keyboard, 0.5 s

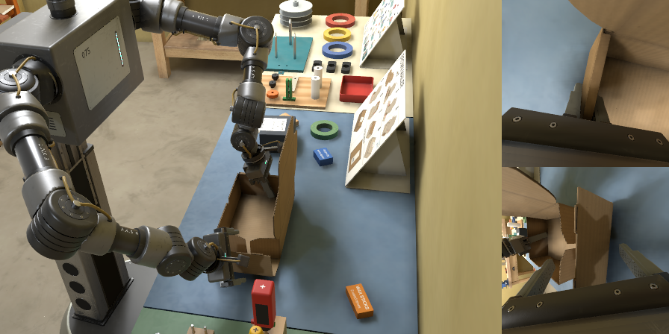R -92 1031 984, 40 66 64, 11 66 -75, 110. L 2 1081 1295, 33 94 -7, -22 0 -98, 13. Base. Camera 1103, -3 61 79, 100 6 0

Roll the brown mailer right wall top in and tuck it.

R> d6 r6 w28
